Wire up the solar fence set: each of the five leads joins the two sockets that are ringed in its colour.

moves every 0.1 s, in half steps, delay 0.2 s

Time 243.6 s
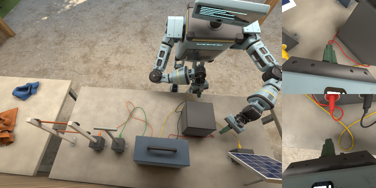C560 R608740380518593468402516490000e528719415 L624738312440574469453500589000e709683384

R545494463481528507500 L470516503497508504500
R536492459479528508500 L485510501
R530494457479528508500 L496506500500502500500
R521494452479528508500
R512498446479526508500 L500500500
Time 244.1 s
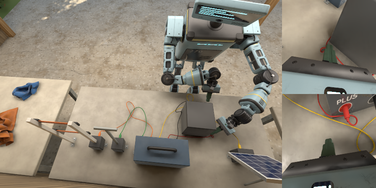C560 R622739369497585448402508518000e550717407 L611744312434571474464500593000e699690383

R496504436480526509500
R483510428482524513500e524480486
R472516431486518513500e512482488
R465520441490512511500e502488495
R471518458495508509500e498494496
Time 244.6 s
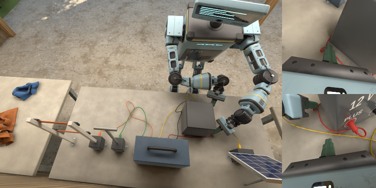C560 R623740354477575437408504539000e561713404 L611744312434571475464500593000e699690383

R479512475498504505500e496498497
R490506489e497500499
R496500495
hold
R500502500
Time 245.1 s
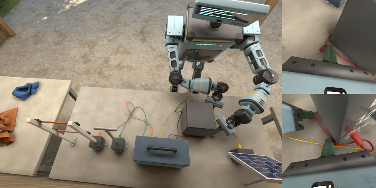C560 R617743344468569436411500545000e561711403 L611744312434571475464500593000e699690383

hold
hold
R504486500
R506474499
R502474499
R496482502
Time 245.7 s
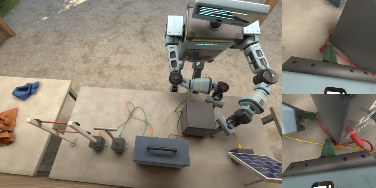C560 R617743344468570436411500545000e562711403 L611744312434571475464500593000e699690383

hold
hold
hold
R492500502 L496500500
R485500501 L492500502
R483500501 L487500502
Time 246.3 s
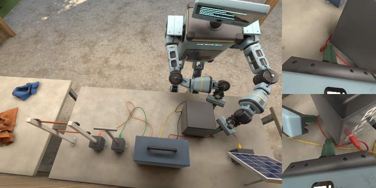C560 R617739344468570436411500545000e561709402 L611744312434571475464500593000e699690383

R486498502 L486498502
R486496502 L486496502
R481494502 L487494502
R479492503 L487494502
R475492503 L488494503
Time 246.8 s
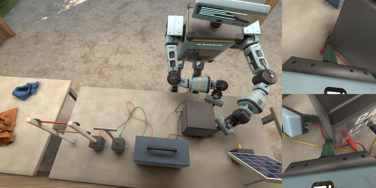C560 R614738344469570435410501544000e558710402 L609744313434571475464500593000e697690382

R471492505 L487496504
R467492505 L482496504
R464492504 L478496506
R461492503 L476496505
R461492501 L471496505
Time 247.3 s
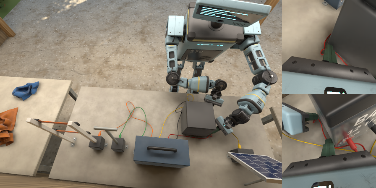C560 R614738344472571435409502541000e556710403 L608743313435571475464500593000e696690382

R460492499 L469496504
R458492500e487490495 L467496505
R458492500 L467498505
R455492499 L465498506
R455492499 L463498506
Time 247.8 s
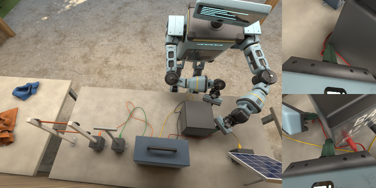C560 R612738345473571435409502541000e553710403 L607743313435572474463500593000e695689382

R455492499 L463498506
R453492500 L461498507
R453492500 L461500507
R453492498 L460500508
R453492498 L460500508
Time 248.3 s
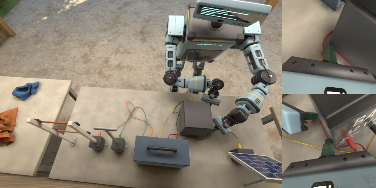C560 R610738346473571435409502540000e550710403 L605742313435572474463500593000e693689382

R451492499 L460500508e479498499
R451492499 L458500509e479498497
R451492499 L458500509e477502498
R452492501 L459500511
R452492501 L459500511
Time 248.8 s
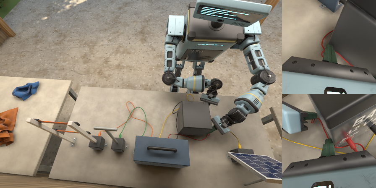C560 R608738346473571435408503540000e548711403 L603742313435572474463500593000e691688381

R451492499 L458500509
R451492499 L456500510
R450492502 L457500512
R450492502 L457500512
R449492500 L457500512
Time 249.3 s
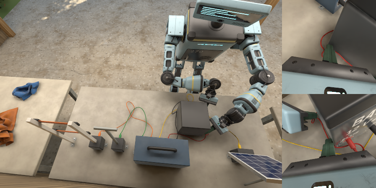C560 R605737346473571435408503540000e546711404 L600742313435572474463500593000e689688381

R449492500 L457500512
R449492500 L456500510
R449492500 L457500512
R449492500 L457500512
R451494499 L457500512
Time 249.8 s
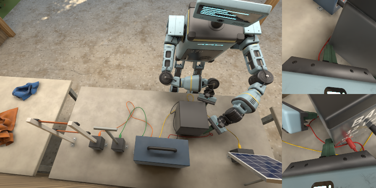C560 R603737346474571435408503540000e543711405 L597742314435572474463501593000e687688381

R453494500 L459500511
hold
hold
hold
R465494497
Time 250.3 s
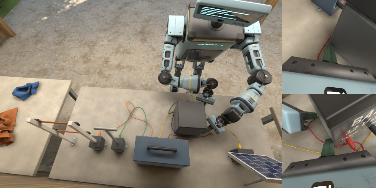C560 R601737347473571435409502541000e542711405 L595741314435572474463501593000e686688381

hold
hold
R467494496499504503500 L469502508
R465494497498500501500 L466502507500500500500
R463494496 L462502509
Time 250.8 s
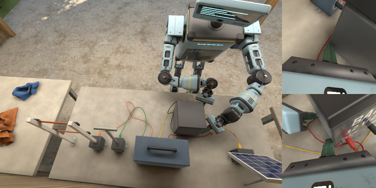C560 R600737347472571435409502542000e542711405 L595741314435572474463500593000e685688381

R458494496499508503500 L460502508
R455494495 L455502508
R455494495 L455502508501504502500
R454494496 L454502511
R454494497 L454502511500504504500
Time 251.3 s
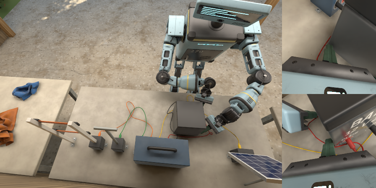C560 R599737347477572435408504538000e538711406 L594741314436572473462501592000e684687381

R454494497e484490499 L454502511
R453494498498510505500 L452502512
R452494496 L452502512
R453494498 L452502512501504502500
R453494498 L453502513
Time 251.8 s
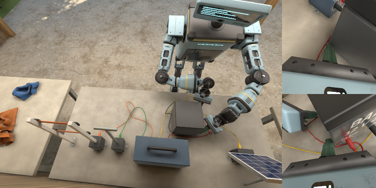C560 R597737347476572435408504538000e536711406 L591741314436572474463501593000e681687381

R453496498 L451502514
R451496499498512505500 L451502514
R451496499 L451502512
R450496497 L451502512
R450496497 L449502513500504504500
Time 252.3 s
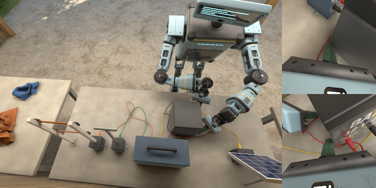C560 R594736347476572435408504539000e534711407 L589741314436573474463501593000e679687381

R451496499 L450502515
R451496499 L450502515
R450496497 L450502515501506502500
R449496500 L450502515
R449496500498512505500 L450502515
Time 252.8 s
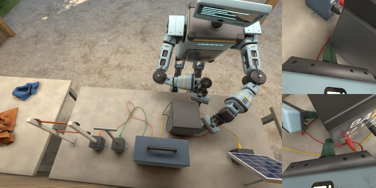C560 R592736347476572435408504539000e532711407 L587741314436572474463501593000e676687381

R449496500 L448502516
R451494499 L450502517
R449494500 L448502516
R449494500 L448502516
R449494500499512507500 L448502516
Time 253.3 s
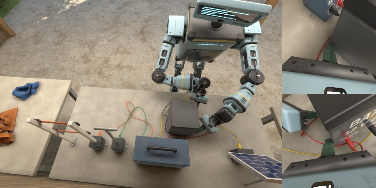C560 R590736348476572435408504539000e530711408 L584741314436573474464501593000e674687381

R449494500 L448502516500506504500
R451494499 L449502518
R451494499 L449502518
R451494499 L449502518
R453494500498512505500
